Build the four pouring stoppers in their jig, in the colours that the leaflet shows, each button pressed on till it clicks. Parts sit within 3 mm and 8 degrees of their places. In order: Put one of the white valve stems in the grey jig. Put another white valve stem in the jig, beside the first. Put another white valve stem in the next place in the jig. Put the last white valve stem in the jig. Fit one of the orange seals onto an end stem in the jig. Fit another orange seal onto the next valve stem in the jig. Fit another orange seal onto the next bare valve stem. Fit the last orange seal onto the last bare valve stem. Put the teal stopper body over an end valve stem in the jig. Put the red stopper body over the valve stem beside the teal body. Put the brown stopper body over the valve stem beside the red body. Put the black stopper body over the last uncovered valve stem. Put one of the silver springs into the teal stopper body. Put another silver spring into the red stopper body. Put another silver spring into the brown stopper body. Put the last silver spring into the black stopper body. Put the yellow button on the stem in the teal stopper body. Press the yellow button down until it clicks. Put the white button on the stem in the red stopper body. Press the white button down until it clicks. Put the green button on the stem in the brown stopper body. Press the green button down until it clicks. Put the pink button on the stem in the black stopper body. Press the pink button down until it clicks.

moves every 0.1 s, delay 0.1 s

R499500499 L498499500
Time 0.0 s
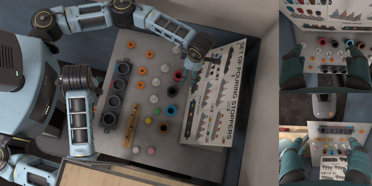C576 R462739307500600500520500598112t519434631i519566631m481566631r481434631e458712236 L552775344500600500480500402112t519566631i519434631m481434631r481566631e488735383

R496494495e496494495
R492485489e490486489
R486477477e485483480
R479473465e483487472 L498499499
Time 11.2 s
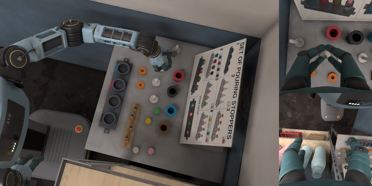C576 R417739241500600500517500599112t519434631i519566631m481566631r481434631e415718173 L527805359542590492480501402000t519506631i519492632m481488631r481515631e431770384

L438485497t500498498m500507498
L436489496t500497498i500505497m500508498r500492498e453482536
L435491496t500498499i500503498m500506498r500494498e452475534
L437493495e454472529
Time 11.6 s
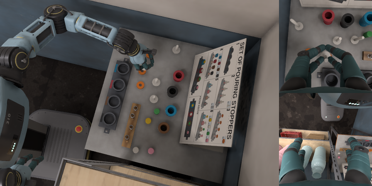C576 R416739241500600500517500599112t519434631i519566631m481566631r481434631e415718173 L506801359543590492480500402000t519506631i519493630m481489631r481514631e415765397

L442495494e457482520
L453499495e465497509
L466502497
L481505499
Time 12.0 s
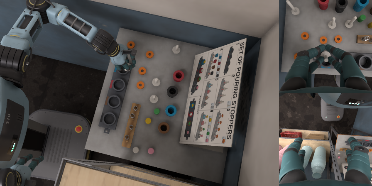C576 R416739241500600500517500599112t519434631i519566631m481566631r481434631e415718173 L489800358543590491480500402000t519506631i519493630m481489631r481514631e401762402

L491505500
L496504499
hold
hold
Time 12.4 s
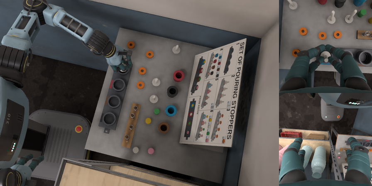C576 R417739241500600500517500599112t519434631i519566631m481566631r481434631e415718173 L487802358542590491480500402000t519506631i519493630m481489631r481514631e399763402

L499499500
hold
L499500500
L499504500
L498509501
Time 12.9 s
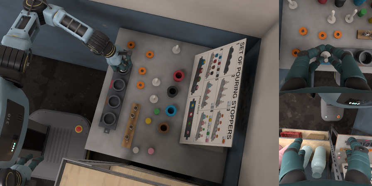C576 R417739241500600500517500599112t519434631i519566631m481566631r481434631e415718173 L487802358542591491480500402000t519506631i519493630m481489631r481514631e399763402

L498513501
L498514500
L499514500
L499513500
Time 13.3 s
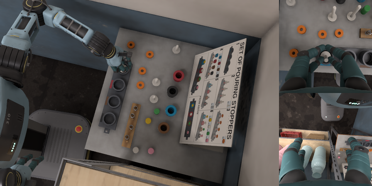C576 R416739241500600500517500599112t519434631i519566631m481566631r481434631e415718173 L487806358542591491480500402000t519506631i519493630m481489631r481514631e398764401

hold
L498504499
hold
hold
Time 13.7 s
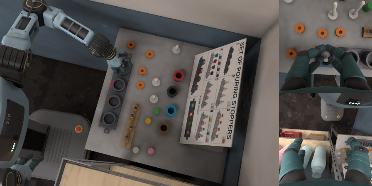C576 R416739241500600500517500599112t519434631i519566631m481566631r481434631e415718173 L487809358542591491480500402000t519506631i519493630m481489631r481513631e398765401

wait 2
Lt500502500i500499500m500502499r500497499
Lt500509500i500492500m500496499r500503499
Lt500513501i500488501m500491500r500506500
Li500489501m500491500r500507500
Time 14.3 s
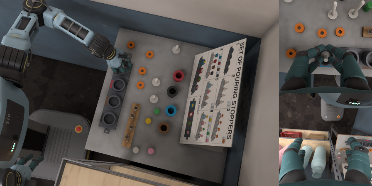C576 R416739241500600500517500599112t519434631i519566631m481566631r481434631e415718173 L487809358541591491480500402010t519514631i519487631m481486631r481516631e398765401

Lr500505500
Lt500503500m500497500r500502500
hold
hold
hold
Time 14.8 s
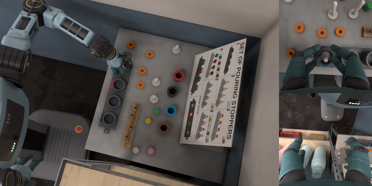C576 R416739241500600500517500599112t519434631i519566631m481566631r481434631e415718173 L487809358542591491480500402024t519520631i519480631m481480631r481520631e398765401

L499489500
L501479501501499499500
L510469504501495497500
L522467509501490495500
L538474516501486493500
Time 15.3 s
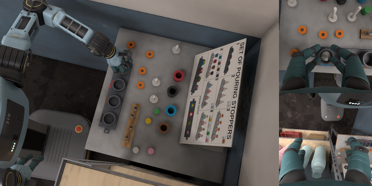C576 R416739241500600500517500599112t519434631i519566631m481566631r481434631e415718173 L489802359543590493483501401024t519520631i519480631m481480631r481520631e401762402

L549483522501484491500e531485499
L556493526501483490500e532501492
L559498528501483489500e533519483
L560501527502482489500
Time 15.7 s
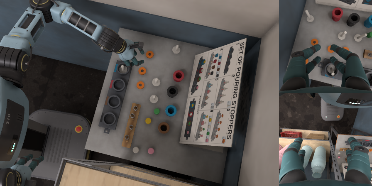C576 R417739241500600500517500599112t519434631i519566631m481566631r481434631e415718173 L506797367552585503502502400024t519520631i519480631m481480631r481520631e412761400

L560502525502482489500
L559503524502482489500
L559504523503483489500
L557505523503483489500
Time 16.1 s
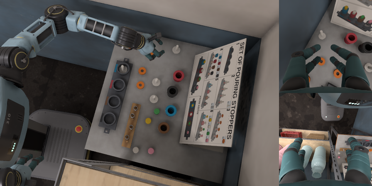C576 R417739241500600500517500599112t519434631i519566631m481566631r481434631e415718173 L528798376559579516524502403024t519520631i519480631m481480631r481520631e425769389

L554507522503484490500
L542509517502487492500e531498473
L529510511502491493500e521493483
L514509505e511493494
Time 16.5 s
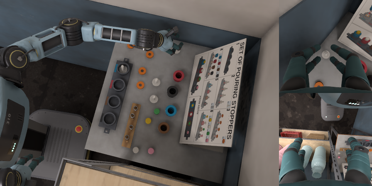C576 R417739241500600500517500599112t519434631i519566631m481566631r481434631e415717173 L546801384562573528541500409024t519520631i519480631m481480631r481520631e436769380

L505507502501498497500e504496498
L500505500
hold
hold
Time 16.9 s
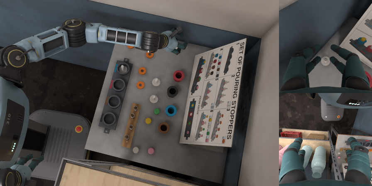C576 R416739241500600500517500599112t519434631i519566631m481566631r481434631e415717173 L548803385564571531544500410024t519520631i519480631m481480631r481520631e437768379

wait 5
L499498499
hold
hold
L499499499
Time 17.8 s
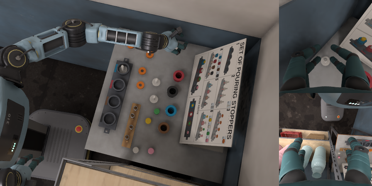C576 R417739241500600500517500599112t519434631i519566631m481566631r481434631e415717173 L548803385564571531543500410024t519520631i519480631m481480631r481520631e437768379

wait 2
L498508499e501499500
L498517499e501499500
L498521499e501500499
L498518499
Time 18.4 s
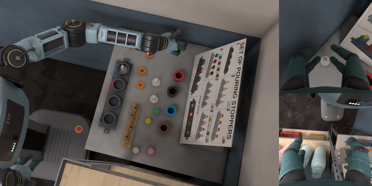C576 R416739241500600500517500599112t519434631i519566631m481566631r481434631e415717173 L548808384564571531544500410024t519520631i519480631m481480631r481520631e437768379

L498510499
hold
hold
hold
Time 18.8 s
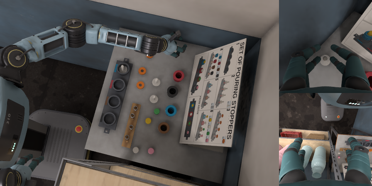C576 R416739241500600500517500599112t519434631i519566631m481566631r481434631e415717173 L548811384564571531543500410024t519520631i519480631m481480631r481520631e437768379

L499500500t500494500i500506500m500505500r500495500
hold
L499500499t500494500i500506500m500505500
Lt500494500i500506500m500505500r500495500
L499499499t500494500i500506500m500505500r500496500
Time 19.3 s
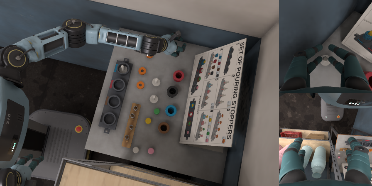C576 R417739241500600500517500599112t519434631i519566631m481566631r481434631e415717173 L548811384564571531543500410011t519513631i519487631m481485631r481515631e437768379

L498498499t500494500i500506500m500505500r500496500
L494493496500503500500t500494500i500506500m500505500r500495500
L487488492500507500500t500498499i500502499m500502499r500499499
L477486486500513500500t500497498i500505497m500507497r500494497
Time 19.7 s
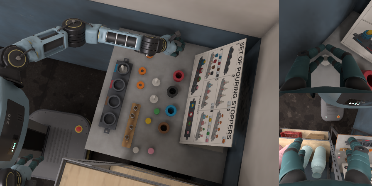C576 R417739241500600500517500599112t519434631i519566631m481566631r481434631e415717173 L547810384564571530542500409000t519507632i519492632m481488632r481513632e437768380

L467487479500518500500t500497498i500506497r500493497
L461489474500521500500m500507497
L458491472500523500500t500499499i500503499m500505498r500495498
L458492471499523501500
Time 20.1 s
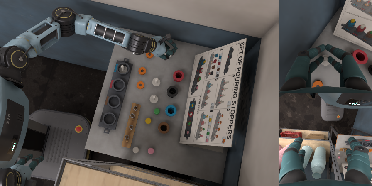C576 R416739241500600500517500599112t519434631i519566631m481566631r481434631e415717173 L535805376570570514519500402000t519507630i519494630m481488631r481513631e424764393

L458493471499523501500
L458493471499523501500
L458493471500523501500
L458493471500523501500
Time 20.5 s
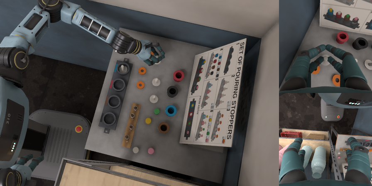C576 R417739241500600500517500599112t519434631i519566631m481566631r481434631e415717173 L523803367571570498496500400000t519507630i519494630m481488631r481513631e416755400

L458494471499523501500
L458494471499524501500
L458493471499524501500
L458493472500523501500
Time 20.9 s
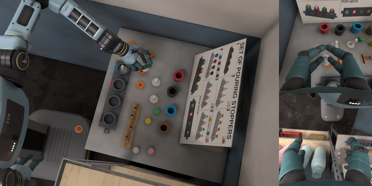C576 R417739241500600500517500599112t519434631i519566631m481566631r481434631e415717173 L507801356567570476466501406000t519507630i519494630m481488631r481513631e408735405

L458493472500523501500
L458494471500523501500
L458494471499523500500
L459495471499522500500
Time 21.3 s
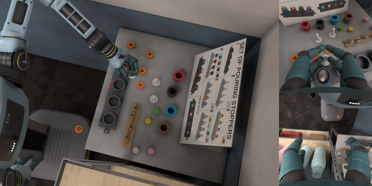C576 R416739241500600500517500599112t519434631i519566631m481566631r481434631e415717173 L492799346558571459442500418000t519507630i519494630m481488631r481513631e405721404

L462497473499521500500
L470501478500517500500
L479503483500513500500
L488505490
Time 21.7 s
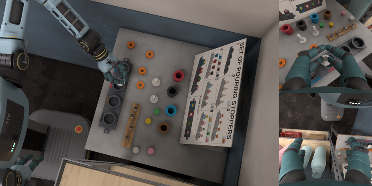C576 R416739241500600500517500599112t519434631i519566631m481566631r481434631e415717173 L481799338548571448427501432000t519507630i519494630m481488631r481513631e403717404

L494505495499504501500
L497504498
hold
hold
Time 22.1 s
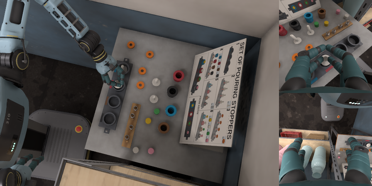C576 R417739241500600500517500599112t519434631i519566631m481566631r481434631e415718173 L480801337546571446424499435000t519507630i519494630m481488631r481513631e403719404

hold
L500504500
L500509500
L500514501
L499515501
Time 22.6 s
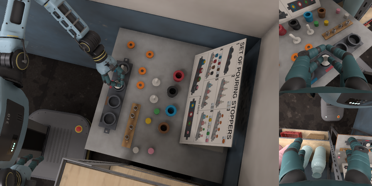C576 R416739241500600500517500599112t519434631i519566631m481566631r481434631e415717173 L480803337546571446424499435000t519507630i519494630m481488631r481513631e404721405

L499514500
L499512500
L499508500
hold
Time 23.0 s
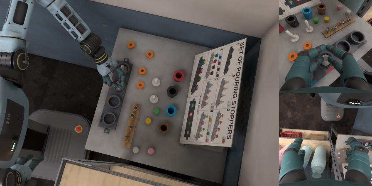C576 R417739241500600500517500599112t519434631i519566631m481566631r481434631e415717173 L480808338546570446424499435000t519507630i519494630m481488631r481513631e405724405

hold
hold
Lt500499500i500501499m500504498r500496499
Lt500505500i500495500m500499499r500501499
Lt500511501i500489501m500494500r500506500
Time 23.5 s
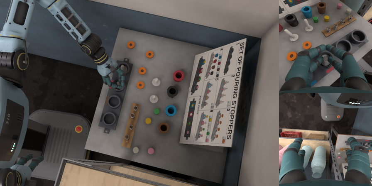C576 R416739241500600500517500599112t519434631i519566631m481566631r481434631e415717173 L480808338546571446424499435000t519508630i519493630m481488631r481513631e405724405

Lt500512501i500487501m500492500r500507500
L499500499r500506501
hold
hold
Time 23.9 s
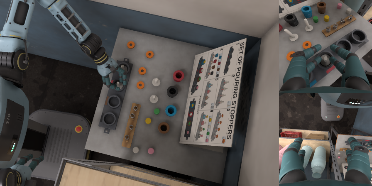C576 R417739241500600500517500599112t519434631i519566631m481566631r481434631e415717173 L480808338546571446424499435023t519520631i519481631m481480631r481519631e405725405

hold
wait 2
L499489500
L499480500
L499471500
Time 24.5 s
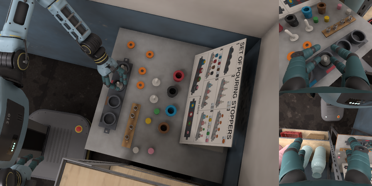C576 R417739241500600500517500599112t519434631i519566631m481566631r481434631e415717173 L480806338546571446424499435024t519520631i519480631m481480631r481520631e404723405

L502469499501500500500
L515472499504502502500
L532478500507504504500
L549488502509505506500
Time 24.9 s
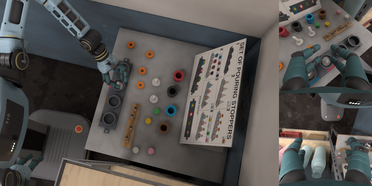C576 R416739241500600500517500599112t519434631i519566631m481566631r481434631e415717173 L484796337543574448423500436024t519520631i519480631m481480631r481520631e404722405

L560496506510504507500e536607494
L564504510510503508500e548615475
L564509508511503509500
L561513502512504508500
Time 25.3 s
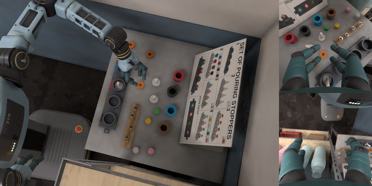C576 R417738241500600500517500599112t519434631i519566631m481566631r481434631e415717173 L506797341533583455419499441024t519520631i519480631m481480631r481520631e419756399

L556513498512504507500
L543513498510504505500
L528512499507503504500
L514510500505501501500
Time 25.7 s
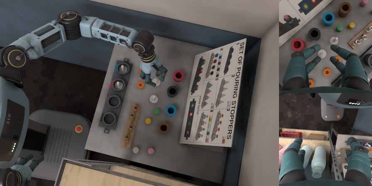C576 R417739241500600500517500599112t519434631i519566631m481566631r481434631e415717173 L522802340523590462416498445024t519520631i519480631m481480631r481520631e436764383

L506507500
L501505500
hold
hold
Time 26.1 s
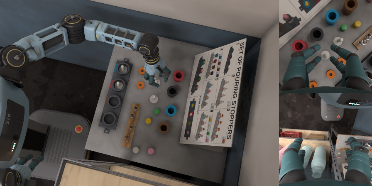C576 R416739241500600500517500599112t519434631i519566631m481566631r481434631e415717173 L523804341523591464416500445024t519520631i519480631m481480631r481520631e438764382

hold
hold
L499508500
L499517500
L499521500
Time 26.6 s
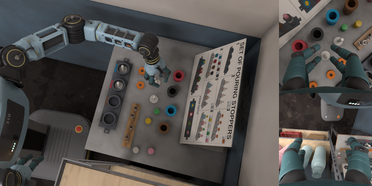C576 R416739241500600500517500599112t519434631i519566631m481566631r481434631e415717173 L524806341523591465416500445024t519520631i519480631m481480631r481520631e437765381

L499518500
L499510500
hold
hold
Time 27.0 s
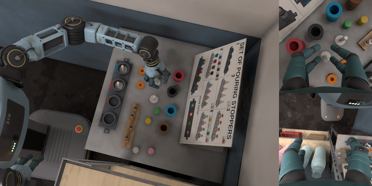C576 R417739241500600500517500599112t519434631i519566631m481566631r481434631e415717173 L524812341523591465416500445024t519520631i519480631m481480631r481520631e437766381

L499500499
hold
Lt500494500i500506500m500504500r500494500
hold
L499500500t500494500m500504500r500494500
